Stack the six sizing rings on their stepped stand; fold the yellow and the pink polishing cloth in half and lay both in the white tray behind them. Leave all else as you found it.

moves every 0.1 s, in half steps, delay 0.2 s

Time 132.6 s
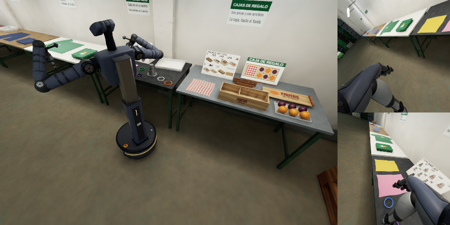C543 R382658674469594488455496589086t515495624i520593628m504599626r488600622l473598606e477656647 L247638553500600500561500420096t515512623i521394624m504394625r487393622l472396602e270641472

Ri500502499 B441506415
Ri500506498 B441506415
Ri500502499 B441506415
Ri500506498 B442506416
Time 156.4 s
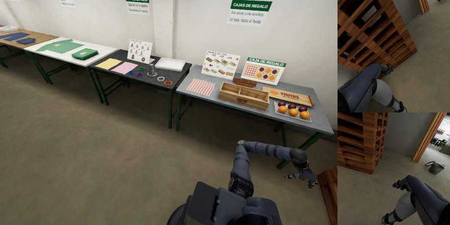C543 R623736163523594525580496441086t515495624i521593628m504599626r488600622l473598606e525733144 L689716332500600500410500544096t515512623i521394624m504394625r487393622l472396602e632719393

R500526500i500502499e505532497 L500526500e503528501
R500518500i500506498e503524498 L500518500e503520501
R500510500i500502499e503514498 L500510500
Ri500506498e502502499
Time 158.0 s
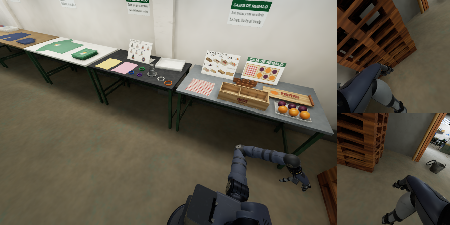C543 R623750163523594525580496441085t515495624i520592628m504599626r488600622l473598606e526746144 L689730332500600500410500544096t515512623i521394624m504394625r487393622l472396602e633732393

R499550498i500502499e495544503 L500550500e497550499
R499544498i500506498e498542501 L500544500e500544500
R500542500i500502499e500542500 L500542500e500542500
R500542500i501506498e500542500 L500540500e500540500
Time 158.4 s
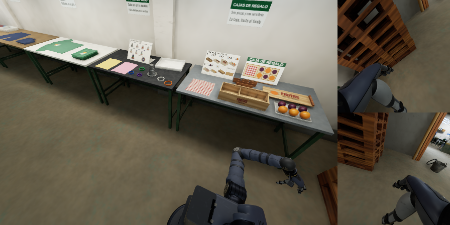C543 R623760162523594525580496441086t515495624i520593628m504599626r488600622l473598606e525755144 L689740332500600500410500544096t515512623i521394624m504394625r487393622l472396602e632742393

R500542500i500502499e500540500 L500540500e500542500
R500542500i501506498e500542500 L500542500e500542500
R500542500i500502499e500542500 L500544500e500544500
R500540500i500507498e500542500 L500540500e500540500
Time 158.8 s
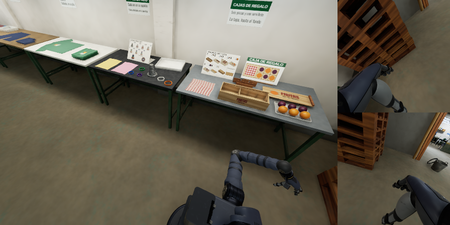C543 R623769162523594525580496441085t515495624i521592628m504599626r488600622l473598606e525764144 L689749332500600500410500544096t515512623i521394624m504394625r487393622l472396602e632751393

R498538501i500502499e500540500 L500538500e500538500
R498538501i500507498e500538500 L500538500e500538500
R500540500i500502499e500538500 L500538500e500540500
R500540500i500507498e500538500 L500538500e500540500
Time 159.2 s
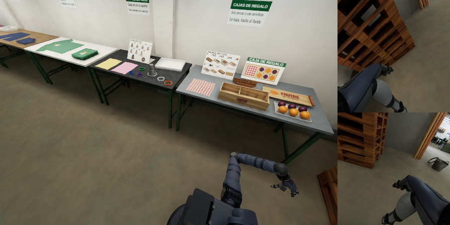C543 R623777163523594525580496441086t515495624i521592628m504599626r488600622l473598606e525773145 L689757332500600500410500544096t515512623i521394624m504394625r487393622l472396602e632759393

R500540500i500502499e500540500 L500540500e500540500
R500538500i501506498e502540499 L500540500e500540500
R500538500i500502499e502540499 L500540500e500540500
R500542500i501506498e500542500 L500542500e500542500
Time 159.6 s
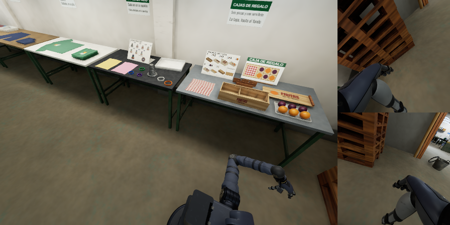C543 R623786163523594525580496441086t515495624i520593628m504599626r488600622l473598606e525781145 L689766332500600500410500544096t515512623i521394624m504394625r487393622l472396602e632768393

R500544500i500502499e500542500 L500542500e500542500
R500544500i500506498e500544500 L500544500e500544500
R500542500i500502499e500542500 L500542500e500542500
R500540500i500507498e500540500 L497540499e500540500
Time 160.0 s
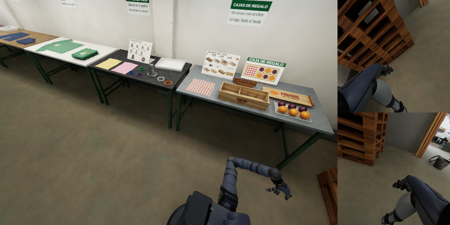C543 R623795163523594525580496441085t515495624i521592628m504599626r488600622l473598606e525790144 L690775332500600500410500544096t515512623i521394624m504394625r487393622l472396602e632777393

R500542500i500502499e500540500 L497540499e500542500
R500544500i501507498e500542500 L500544500e500544500
R500544500i500502499e500544500 L501544502e500544500
R500542500i500506498e500544500 L500542500e500542500
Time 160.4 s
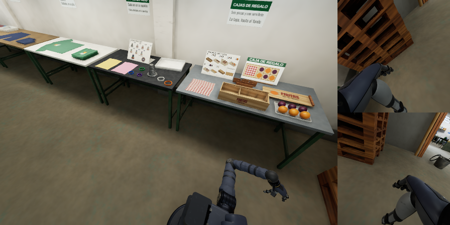C543 R623804162523594525580496441086t515495624i520592628m504599626r488600622l473598606e525799144 L689784332500600500410500544096t515512623i521394624m504394625r487393622l472396602e632786393

R500540500i500502499e500542500 L500540500e500540500
R500540500i500506498e500540500 L500540500e500540500
R500538500i500502499e500540500 L500538500e500538500
R500536500i501507498e500538500 L500536500e500536500
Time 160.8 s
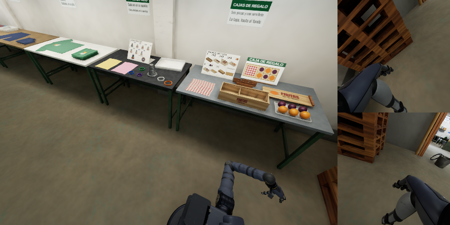C543 R623813162523594525580496441086t515495624i520592628m504599626r488600622l473598606e525808144 L689793332500600500410500544096t515512623i521394624m504394625r487393622l472396602e632795393

R500536500i500502499e500536500 L500536500e500536500
R500538500i501507498e500536500 L500538500e500538500
R500538500i500502499e500538500 L500538500e500538500
R500538500i500506498e500538500 L500538500e500538500
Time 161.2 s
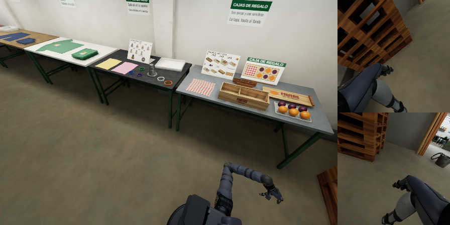C543 R623821162523594525580496441086t515495624i521593628m504599626r488600622l473598606e525817145 L689801332500600500410500544096t515512623i521394624m504394625r487393622l472396602e632803393

R500536500i500502499e500538500 L500536500e500536500
R500532500i500506498e501534497 L500532500e503532501
R500524500i500502499e504530495 L500524500e503526501
R500516500i500506498e503522498 L500516500e503518501
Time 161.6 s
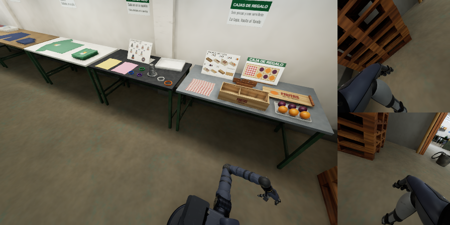C543 R623830163523594525580496441085t515495624i521592628m504599626r488600622l473598606e525826144 L689810332500600500410500544096t515512623i521394624m504394625r487393622l472396602e632813393

R500508500i500502499e502512499 L500508500
R500504500i501507498
Ri500502499
Ri501507498
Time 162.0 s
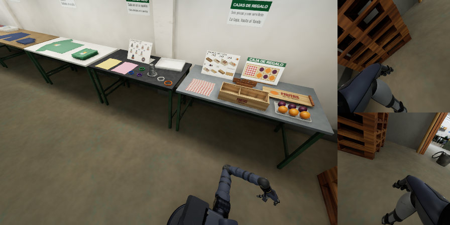C543 R623832163523594525580496441085t515495624i520592628m504599626r488600622l473598606e526829144 L689812332500600500410500544096t515512623i521394624m504394625r487393622l472396602e633815393

Ri500502499
Ri500507498
Ri500502499
Ri500506498 Le497494502
Ri500502499
Rt500499500i500507498m500502500r500501500l499503499 Le493488504
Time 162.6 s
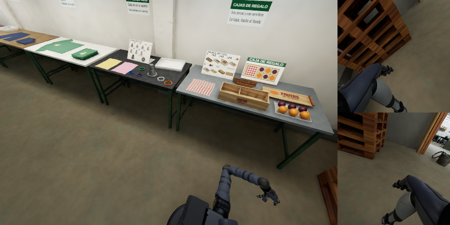C543 R623832162523594525580496441086t515495624i521593628m504599626r488600622l473598606e526829144 L689812332500600500410500544096t515512623i521394624m504394625r487393622l472396602e633815393

R510516501496498498500i501509498 L503520498498498497500
R523542502493494493500t500499500m500501500 L508550497497496492500
R535568506489490490500 L514578496497496488500
R540582511487490487500i500504499 L518592496495494484500e457580496
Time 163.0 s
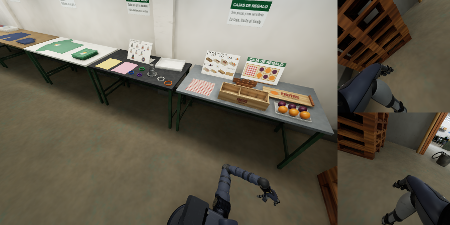C543 R624833162523594524581495441088t515494624i520595627m504600626r488600622l472599605e526830144 L690813332501600500410501544096t515512623i521394624m504394625r487393622l472396602e631815394

R538590519484488486500i500502499 L520600494494494483500e446582494
R534592528484488486500 L520602494494494483500e441580490
R528592534484488486500 L519602493494494483500
R523592537484488486500 L519602493495494484500
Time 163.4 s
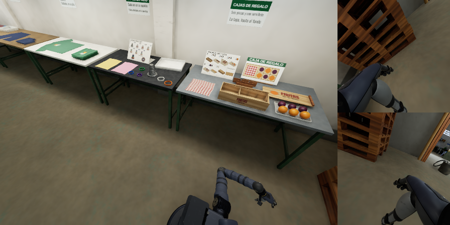C543 R632850165529594518584483449092t515494624i521602625m504600626r487601622l472600604e525841149 L694832331511599496409512540096t515512623i521394624m504394625r487393622l472396602e623831393

R524592535484488486500 L519602493494492483500
R530594529486488485500 L520602494494492483500
R534594524486488485500 L518602496494494483500
R535594523483488485500 L520602494494494483500
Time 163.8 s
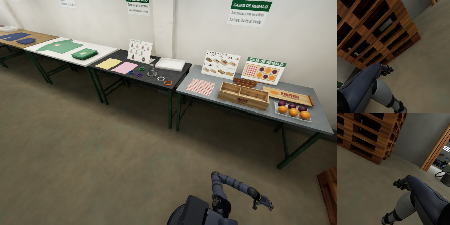C543 R638869172537592510586470459091t515494624i521599626m504600626r488601622l472600604e523854159 L699853329523597493409524534096t515512623i521394624m504394625r487393622l472396602e610846389

R535592523483488485500 L520604494494492483500
R534592524484488486500 L520602494496492482500
R534592524484488486500 L520602494494494483500
R534594524486488485500 L520602494495494484500e467544447
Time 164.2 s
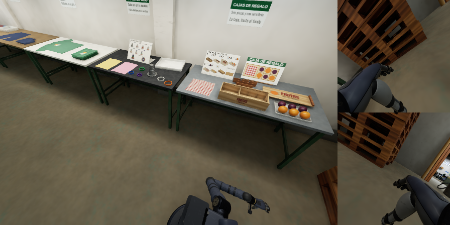C543 R646889176546588503585456471091t515494624i521599626m504600626r487601622l472600604e523865170 L703875328536593490412537529096t515512623i521394624m504394625r487393622l472396602e599859380

R535594523486488485500 L520602494495492484500e476540447
R534592521484488486500 L519602493494492483500
R529578520485490488500 L519604493494494483500
R521556515492492491500 L520602494494494483500
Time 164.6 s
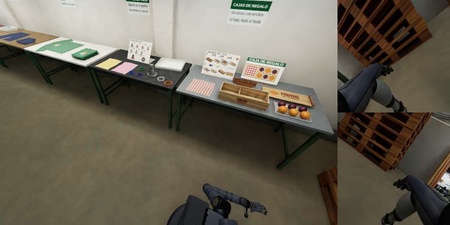C543 R655911182556583498582444486091t515494624i521599626m504600626r488601622l472600604e529875184 L709899326548587489416550522096t515512623i521394624m504394625r487393622l472396602e590871365

R513532509494496494500 L517586494496494486500
R507516503 L513562494498496489500
L508536497497498492500
R501502497500500500500 L503518501498498497500
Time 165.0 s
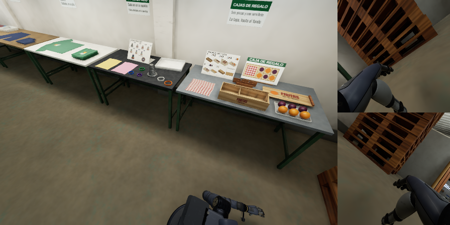C543 R659921184561579496579439494091t515494624i521599626m504600626r487601622l472600604e533878189 L713917325557581488421559517096t515512623i521394624m504394625r487393622l472396602e591877355

L502506499
hold
L500500500
hold
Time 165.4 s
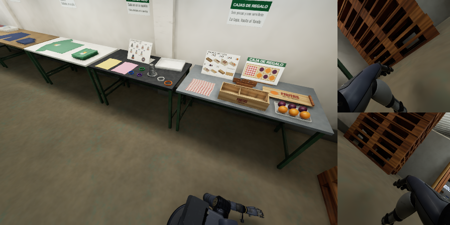C543 R659922184561579495579438495091t515494624i521599626m504600626r488601622l472600604e534878190 L714922325560579488423562515096t515512623i521394624m504394625r487393622l472396602e592879352

hold
R496482498501500502500 L496482490501502502500
R492456491500502504500 L492456472502504503500
R487432482501504506500 L488430455503508505500
R482416478501504509500 L485416446503510508500
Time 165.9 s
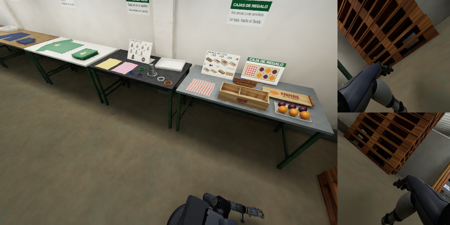C543 R658919184561579495579439494091t515494624i521599626m504600626r487601622l472600604e533878189 L713920323560579488422561516096t515512623i521394624m504394625r487393622l472396602e591879352

R482408478501504509500 L484408441504512510500e510490524
R483406477501506509500 L483406440502512511500e521492522
R482406476502506511500 L485406439504512510500e531494516
R481404477502504511500 L482406438504512510500e540496508
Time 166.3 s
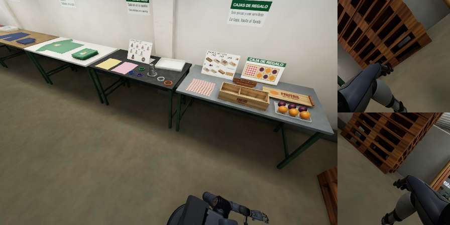C543 R654899179555584494583445490091t515494624i521599626m504600626r488601622l472600604e528870176 L710899310553584485420555524096t515512623i521394624m504394625r487393622l472396602e592877355

R482406478501504509500 L483404440504512510500e552498503
R483406477501506509500 L483406440502510511500e562498497
R482406476502506511500 L485406439501510509500e574498489
R481406477502504511500 L485408439503512508500e583496481
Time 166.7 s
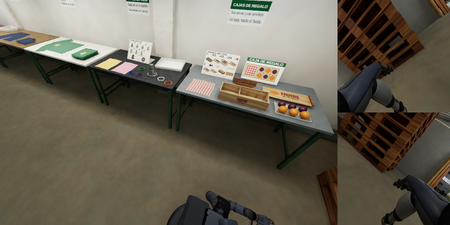C543 R650882175549587493586450487091t515494624i521599626m504600626r488601622l472600604e527863166 L706882298547587484419549531096t515512623i521394624m504394625r487393622l472396602e599877356

R483416480503504508500 L485418446504512510500
R488432484501504506500 L488430455503508508500
R493456488500502504500 L492454472500506504500
L497480488
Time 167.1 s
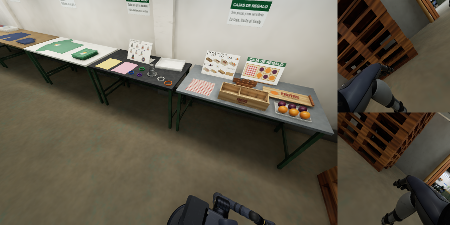C543 R646863170543590492588456483091t515494624i521599626m504600626r488601622l472600604e529852155 L703864286540590482419544538096t515512623i521394624m504394625r487393622l472396602e615876352

hold
hold
R500500500
B503500497
B510500489
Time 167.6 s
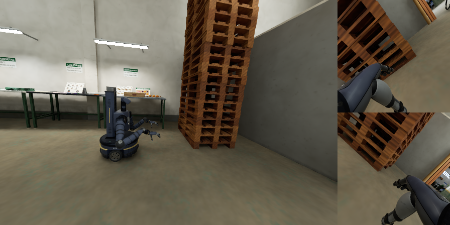C510 R462654614539591517583458536091t515494624i521599626m504600626r487601622l472600604e376643536 L444654741542591506410543487096t515512623i521394624m504394625r487393622l472396602e340670750

B520500478
L500502498 B530499467
R500502498 L502502498 B540498457
B548498449
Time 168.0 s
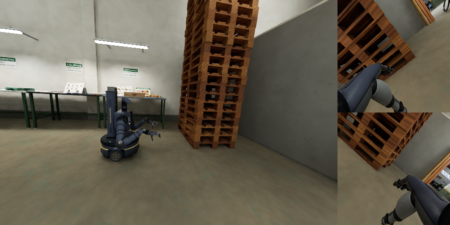C510 R465654611539591516584458534091t515494624i521599626m504600626r488601622l472600604e377643535 L450654738542590505410543490096t515512623i521394624m504394625r487393622l472396602e346670750

L502500498 B555497442
B561496435
R500500498 B565496430
B568496429
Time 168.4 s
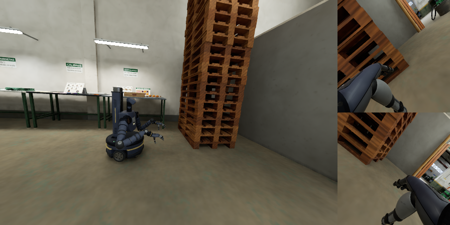C510 R478654589541591509589458519091t515494624i521599626m504600626r488601622l472600604e378643528 L486655716543590497410543505096t515512623i521394624m504394625r487393622l472396602e392670745

R498500500500502500500 B570495426
B570495425
R500500500500500500500 B568495428
B564496433
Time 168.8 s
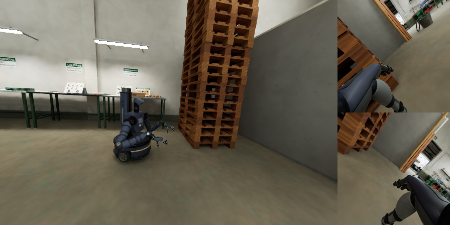C510 R489654562542591501591458501091t515494624i521599626m504600626r488601622l472600604e379643522 L520655686541591489412543522096t515512623i521394624m504394625r487393622l472396602e428670734

B559496438
B553497444
B546497452
B538498461
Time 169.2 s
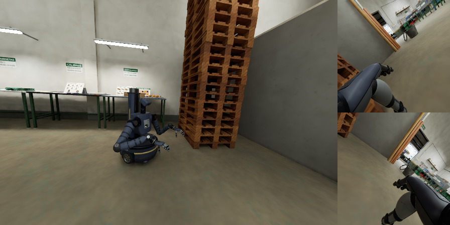C510 R494654532541591492589458483091t515494624i521599626m504600626r488601622l472600604e379643516 L551655646538591481419542540096t515512623i521394624m504394625r487393622l472396602e470670713

B528499471
R502498502 L500500502 B518499482
R502498502 L500498504500500500500
R502500502 B504499498
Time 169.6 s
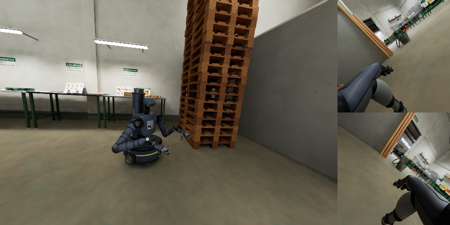C510 R495655513540591487586458472091t515494624i521599626m504600626r487601622l472600604e378643511 L565655620535591477424542550096t515512623i521394624m504394625r487393622l472396602e493670696

B505499499
L500502500 B510499498
B515499499
B520499501
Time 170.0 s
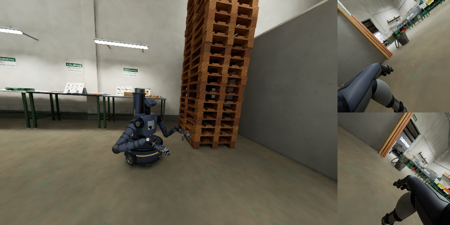C510 R496654511540591486586458471091t515494624i521599626m504600626r488601622l472600604e380644510 L567654617535591477425542551096t515512623i521394624m504394625r487393622l472396602e497670693

B524499503
B528500504
B532500504
B536500504
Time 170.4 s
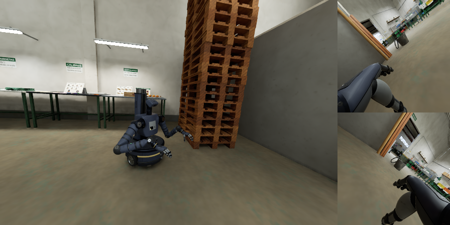C510 R503654505540591486585458470091t515494624i521599626m504600626r487601622l472600604e388644504 L575655610535591476425542551096t515512623i521394624m504394625r487393622l472396602e506670687

B540500503
B545500503
B548500503
B552500504
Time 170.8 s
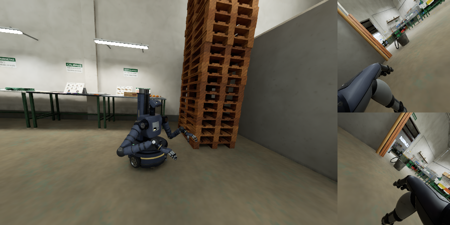C510 R514654497540591486585458470091t515494624i521599626m504600626r488601622l472600604e398644498 L586655603535591476425542551096t515512623i521394624m504394625r487393622l472396602e516670680

B555500504
B558500503
B561501503
B564501503
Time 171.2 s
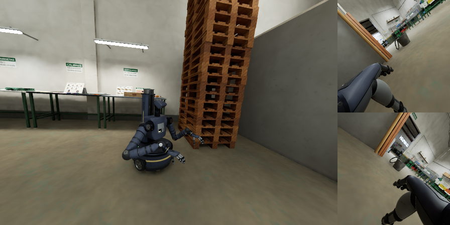C510 R532654485540591486585458470091t515494624i521599626m504600626r488601622l472600604e416644485 L604655590535591476425542551096t515512623i521394624m504394625r487393622l472396602e534670668

B566501501
B568501500
B570501500
B572500499
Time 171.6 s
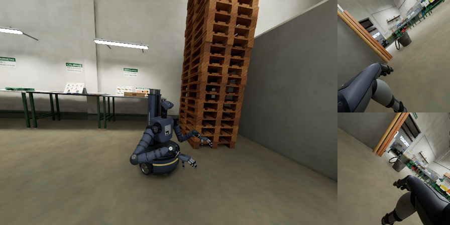C510 R555654470540591486586458470091t515494624i521599626m504600626r488601622l472600604e439644470 L627655576535591476425542551096t515512623i521394624m504394625r487393622l472396602e556670653

B574500498
B575500499
B576500500
B577500500
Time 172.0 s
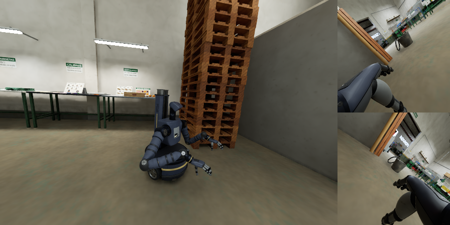C510 R584654451540591486586458470091t515494624i521599626m504600626r488601622l472600604e471644448 L655655556535591476425542551096t515512623i521394624m504394625r487393622l472396602e588670631

B577500500
B577500500
B577500500
B577500500
